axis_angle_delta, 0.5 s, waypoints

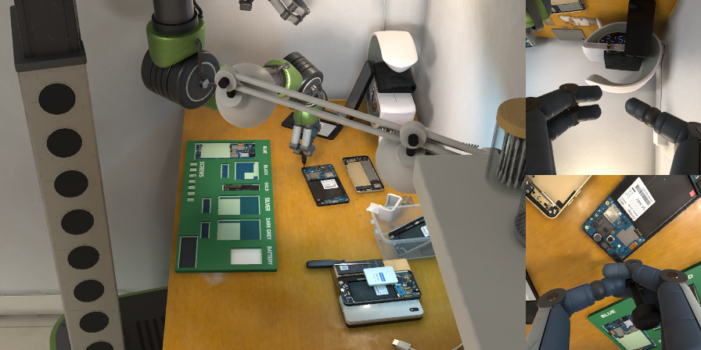R 395 4 47, -2 0 -100, -66 -75 2, 0, tips 0 4 125, 12 -2 128, -12 3 128. L 438 165 302, 71 -29 -64, 35 94 -4, 24, tips 0 21 130, 12 -20 130, -12 -20 130. Base. Camera -116 -1398 1054, 23 78 -58, 96 -28 0

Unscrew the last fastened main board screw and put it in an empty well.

right position: 0.2 -0.1 0.4; thumb: 0.0 1.4 -1.3; index: 0.0 -1.4 -1.0; middle: 0.0 -1.2 -0.8
left position: 0.0 0.0 0.0; rotation: 0.24 0.01 -0.97 0.7; gripper: 2.4; thumb: 0.0 0.0 0.0; index: 0.0 0.0 0.0; middle: 0.0 0.0 0.0
base: 0.0 0.0 0.0
